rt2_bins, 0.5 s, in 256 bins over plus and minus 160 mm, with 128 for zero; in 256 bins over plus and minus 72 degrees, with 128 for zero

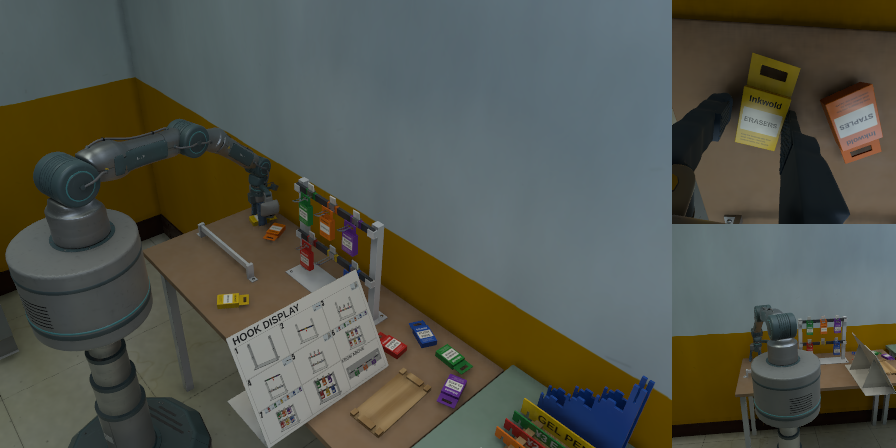R 743 -78 15, 0 -1 -100, -55 -83 0, 62. Base. Camera -760 -1264 1240, 73 41 -55, 50 -87 1

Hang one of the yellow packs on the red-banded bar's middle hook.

0 128 128 128 129 128 128 129 128 128 128
